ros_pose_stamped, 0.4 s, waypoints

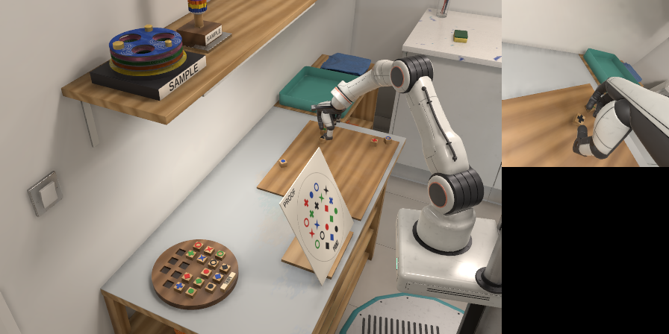R 473 -617 812, 1 0 -100, 37 -93 0, 27, tips 24 33 155, 23 100 157, 8 62 105, -14 57 93, -31 56 85. Base. Camera 368 1173 1971, 18 -78 -60, -98 -22 -2
pose: {position: {x: 0.4726, y: -0.6170, z: 0.8118}, orientation: {x: -0.982, y: -0.190, z: -0.004, w: 0.002}}
gripper: {position: 0.0269}
thumb: {thumb_x: 0.0236, thumb_y: 0.0329, thumb_z: 0.1547}
index: {index_x: 0.0233, index_y: 0.1005, index_z: 0.1568}
middle: {middle_x: 0.0084, middle_y: 0.0619, middle_z: 0.1053}
ring: {ring_x: -0.0142, ring_y: 0.0570, ring_z: 0.0933}
little: {little_x: -0.0306, little_y: 0.0555, little_z: 0.0845}
base: {forward: 0.0000, left: 0.0000, turn_left: 0.000}

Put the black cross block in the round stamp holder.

pose: {position: {x: 0.4704, y: -0.6212, z: 0.8057}, orientation: {x: -0.982, y: -0.190, z: -0.002, w: -0.002}}
gripper: {position: 0.0271}
thumb: {thumb_x: 0.0236, thumb_y: 0.0323, thumb_z: 0.1548}
index: {index_x: 0.0232, index_y: 0.1003, index_z: 0.1569}
middle: {middle_x: 0.0084, middle_y: 0.0618, middle_z: 0.1042}
ring: {ring_x: -0.0143, ring_y: 0.0571, ring_z: 0.0923}
little: {little_x: -0.0302, little_y: 0.0555, little_z: 0.0845}
base: {forward: -0.0002, left: 0.0005, turn_left: 0.000}
